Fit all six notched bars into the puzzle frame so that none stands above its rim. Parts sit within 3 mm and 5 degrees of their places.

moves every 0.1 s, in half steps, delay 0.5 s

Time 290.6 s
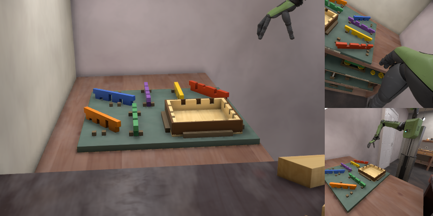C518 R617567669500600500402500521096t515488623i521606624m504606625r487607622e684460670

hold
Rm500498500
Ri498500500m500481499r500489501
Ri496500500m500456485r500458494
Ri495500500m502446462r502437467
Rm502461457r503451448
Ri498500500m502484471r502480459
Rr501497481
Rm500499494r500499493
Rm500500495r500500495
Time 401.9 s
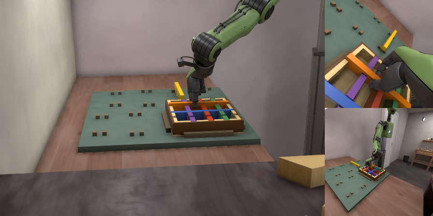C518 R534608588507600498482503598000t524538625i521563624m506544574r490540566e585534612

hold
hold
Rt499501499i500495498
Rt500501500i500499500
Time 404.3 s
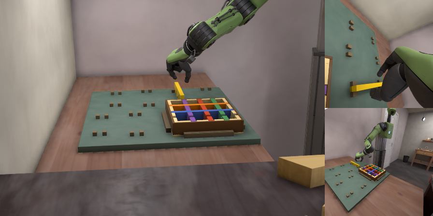C518 R523595627515585550413488547019t515523624i515571626m506544574r490540566e578540654

R507520539515476489500
R506514525509484493500
R503508510504492496500
hold
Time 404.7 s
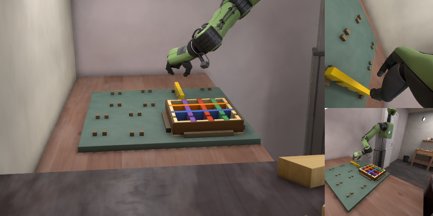C518 R522596643503571570401493511019t515523624i515571626m506544574r490540566e578535670

hold
hold
hold
hold
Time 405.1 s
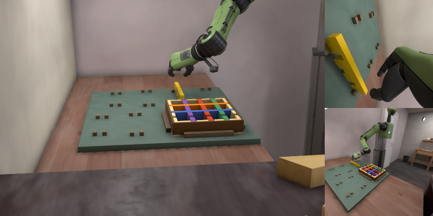C518 R523599651496565576400500494019t515523624i515571626m506544574r490540566e579533676

R500510500e500510500
R500526500e500528500
R500540500e500540500
R500546498e500544500
R500542498e500544500
R500530498e500532500
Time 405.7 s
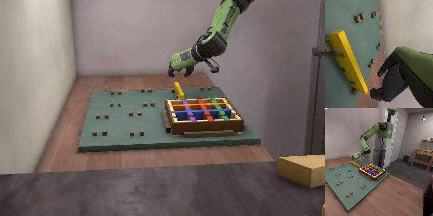C518 R523599651495564576400500494019t515523624i515571626m506544574r490540566e579534676

R500514498
R502502500
hold
hold
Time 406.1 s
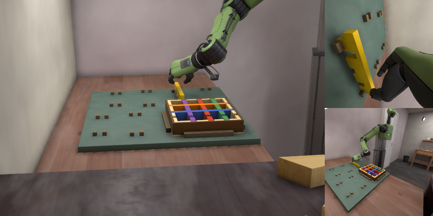C518 R523607651495564576400500494019t515523624i515571626m506544574r490540566e579541676

hold
Rt506506501i503494500
Rt505506501i503492499
Rt504507501i503492499
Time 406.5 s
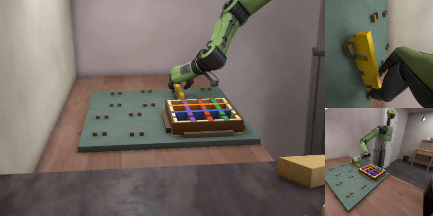C518 R523611651495564576400500494019t515523624i515571626m506544574r490540566e579545676

Rt501509500i502492498
Rt501510499i502492498
Rt501509499i502492498
Rt501511497i501492497
Rt501515496i501492497
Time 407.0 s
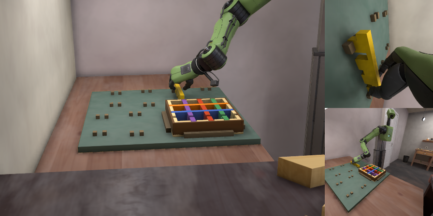C518 R523611651495564576400500494013t520527625i518566625m506544574r490540566e579545676

hold
Rt502515495i501492497
Rt502515495i500492497
hold
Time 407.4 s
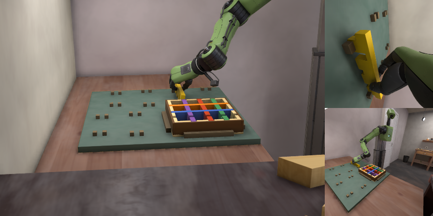C518 R523611651495564576400500494003t521535625i520560624m506544574r490540566e579545676

R500500500
R498492500e500490500
R498476500e500474500
R500458500e498460500
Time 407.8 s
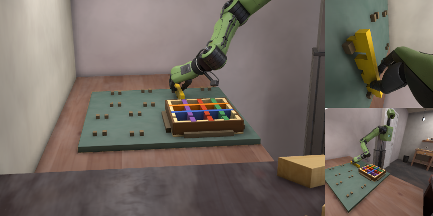C518 R523611651495564576400500494000t521538625i523563625m506544574r490540566e579545676

R502446500e498452502
R502444500e498452502
R500448502e498454502
R500454502e500456500
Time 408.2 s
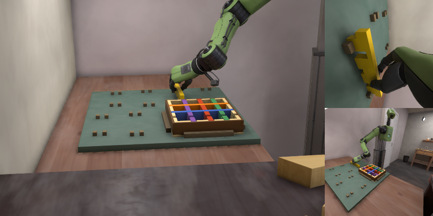C518 R523610651495564576400500494000t522540625i523564625m506544574r490540566e579543676

R500464500e502460500
R500478500e504472498
hold
hold
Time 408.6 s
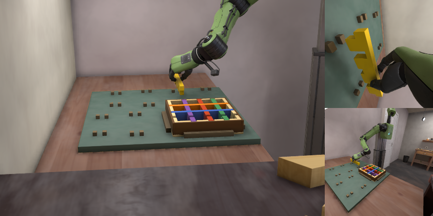C518 R523600651495564577400500494000t522540624i523564625m506544574r490540566e578535676

hold
hold
hold
R501496488498494498500
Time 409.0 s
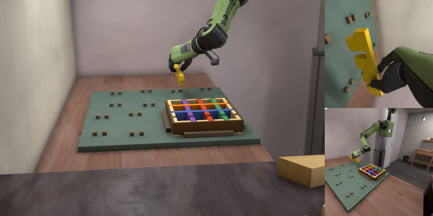C518 R523592651495564576400500494000t522540624i523564625m506544574r490540566e579526676

R498492472496488496500
R496486452495478494500
R497482434495468492500
R499482418493460489500
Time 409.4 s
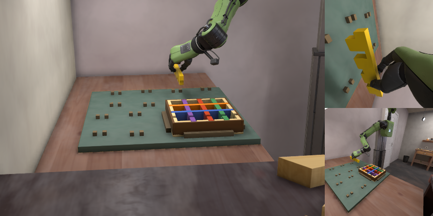C518 R523592651495564576400500494000t522540624i523564625m506544574r490540566e579527676

R502484406493454487500
R504490400493450487500
R508496400493448487500
R510498402493448491500
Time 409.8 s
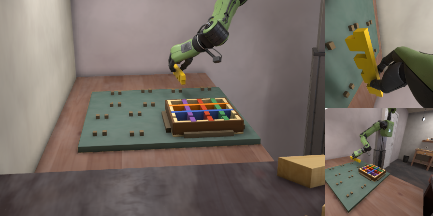C518 R522591645490566574401503484000t522540624i523564625m506544574r490540566e578526675

R512500403495448494500
R514498401494446496500
R518496401492446499500
R520496401492446503500
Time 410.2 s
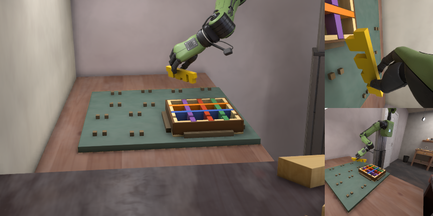C518 R522588622470572563415510448000t522540624i523565625m506544574r490540566e577527672

R522498401492448505500
R526500404491448509500
R528500406491450513500
R527498416491456515500
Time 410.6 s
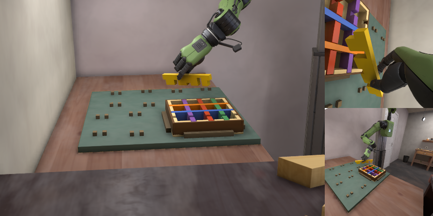C518 R524587600451575544443510418000t522540624i523565625m506544574r490540566e580531668

R526498428491464515500
R520498449493474511500
R513498469495484508500
R507500485498492504500
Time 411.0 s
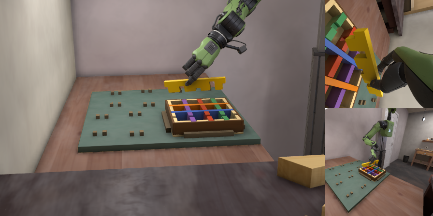C518 R527586580436574520475504403000t522540624i523565625m506544574r490540566e583536663

hold
hold
hold
hold
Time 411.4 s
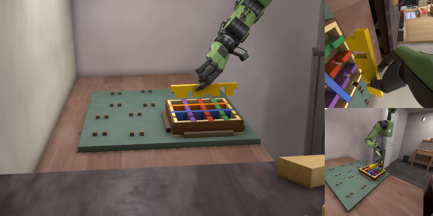C518 R532586563426568496502497400000t522540624i523565625m506544574r490540566e588542658

R502500502498500500500
hold
R500500502
hold
hold
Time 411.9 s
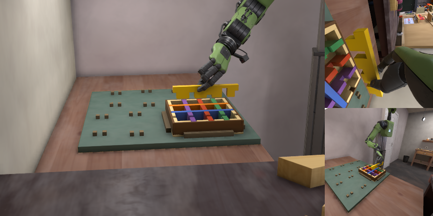C518 R532586561425566493506496400000t522540624i523565625m506544574r490540566e589542657

hold
hold
hold
R502508500e500508500
R502522500e500522500
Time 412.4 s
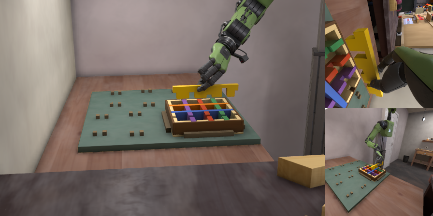C518 R532586561426566492506495400000t522540624i523565625m506544574r490540566e589542657

R502538500e500536500
R500550500e502544498
R500554500e504548498
R502550500e502546498
R502544498e500544500
R502544500e500544500
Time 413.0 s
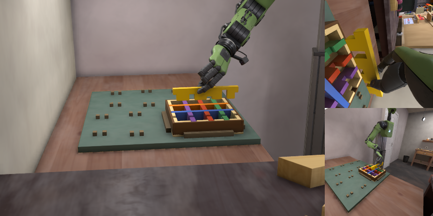C518 R532588561426566493506495400000t522540624i523565625m506544574r490540566e589544657

R502542500e500542500
R500536500e498540502
R500522500e496530504
hold
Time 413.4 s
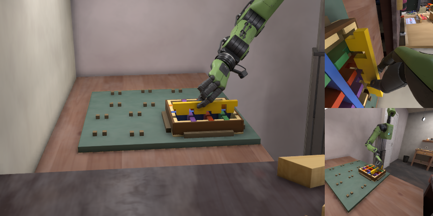C518 R532601561426567492506495400000t522540624i523565625m506544574r490540566e589557657

hold
hold
hold
hold
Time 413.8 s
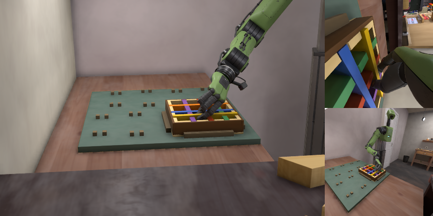C518 R532609561426566492506495400000t522540624i523564625m506544574r490540566e589566657

R500502500t500500499i499494498
R500500500500500500500t501500500i500499500
Rt500499500i500501500
R500498500t500499500i501503500
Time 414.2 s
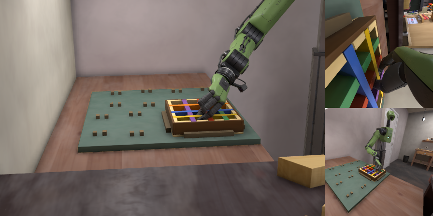C518 R532609561426566492506495400000t521540624i523565625m506544574r490540566e589566657

R500490500t500498499i501504500
R500478500500500502500t499492500i500507501
R502462502500498504500t497480500i497515501
R505448506500496506500t495482500i496512500
R515438513501496508500i495505500
R521434518505496508500t497495500i496498500
R527440518505496508500t498498500i496496500
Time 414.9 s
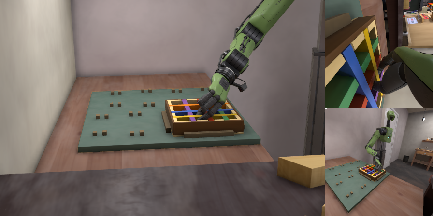C518 R532608561425566492506495400005t521537624i524568625m506544574r490540566e588565658

R527452518505496506500
R523466516504496504500
R515480511504498502500
R508492505
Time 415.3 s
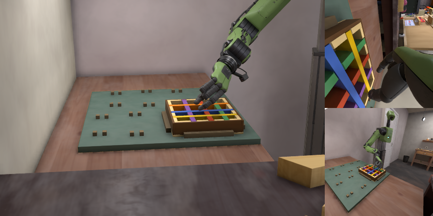C518 R534598563423563491508495400029t517519624i519581626m506544574r490540566e584561662

R502498500500500500500
hold
R500500500
hold
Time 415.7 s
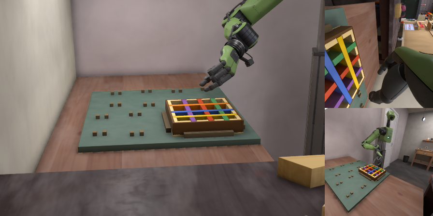C518 R540586567420559491512500401029t515517624i516577626m506544574r490540566e578553669

hold
hold
hold
hold
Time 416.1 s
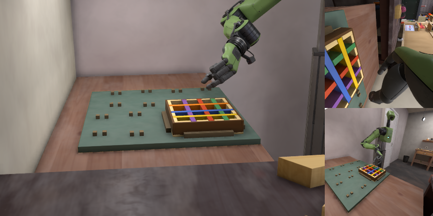C518 R540586567420559491512500401029t515517624i515577626m506544574r490540566e578553669

hold
hold
hold
hold
